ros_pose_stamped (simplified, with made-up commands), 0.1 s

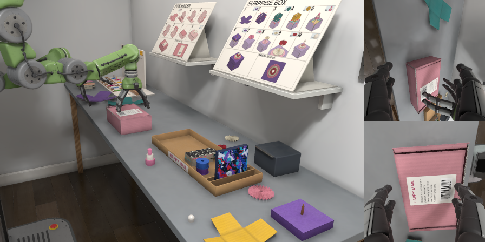R 559 -16 97, -1 0 -100, -100 5 1, 126, tips 19 -75 146, 18 71 148, -18 70 148, -18 -74 147. L 441 140 148, 67 -3 -75, 74 -4 67, 126, tips 19 74 147, 18 -74 147, -18 -74 147, -18 75 147. Base. Camera 65 -1411 533, 46 83 -33, 88 -48 1
right_pose: {position: {x: 0.5594, y: -0.0155, z: 0.0972}, orientation: {x: 0.690, y: -0.724, z: -0.002, w: 0.002}}
right_gripper: {position: 0.1261}
right_thumb: {thumb_x: 0.0189, thumb_y: -0.0746, thumb_z: 0.1460}
right_index: {index_x: 0.0184, index_y: 0.0706, index_z: 0.1478}
right_middle: {middle_x: -0.0184, middle_y: 0.0697, middle_z: 0.1484}
right_ring: {ring_x: -0.0184, ring_y: -0.0739, ring_z: 0.1466}
left_pose: {position: {x: 0.4411, y: 0.1402, z: 0.1475}, orientation: {x: 0.679, y: 0.642, z: 0.246, w: 0.257}}
left_gripper: {position: 0.1261}
left_thumb: {thumb_x: 0.0188, thumb_y: 0.0744, thumb_z: 0.1469}
left_index: {index_x: 0.0184, index_y: -0.0737, index_z: 0.1468}
left_middle: {middle_x: -0.0184, middle_y: -0.0743, middle_z: 0.1469}
left_ring: {ring_x: -0.0184, ring_y: 0.0745, ring_z: 0.1469}
base: {forward: 0.0000, left: 0.0000, turn_left: 0.000}

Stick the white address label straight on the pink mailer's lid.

right_pose: {position: {x: 0.5684, y: -0.0160, z: 0.0986}, orientation: {x: 0.699, y: -0.715, z: 0.002, w: 0.002}}
right_thumb: {thumb_x: 0.0188, thumb_y: -0.0736, thumb_z: 0.1465}
right_index: {index_x: 0.0184, index_y: 0.0733, index_z: 0.1476}
right_middle: {middle_x: -0.0184, middle_y: 0.0737, middle_z: 0.1474}
left_pose: {position: {x: 0.4405, y: 0.1402, z: 0.1475}, orientation: {x: 0.679, y: 0.641, z: 0.247, w: 0.258}}
left_thumb: {thumb_x: 0.0187, thumb_y: 0.0743, thumb_z: 0.1469}
left_index: {index_x: 0.0184, index_y: -0.0732, index_z: 0.1468}
left_middle: {middle_x: -0.0184, middle_y: -0.0743, middle_z: 0.1470}
left_ring: {ring_x: -0.0184, ring_y: 0.0744, ring_z: 0.1470}
base: {forward: 0.0002, left: 0.0000, turn_left: 0.000}
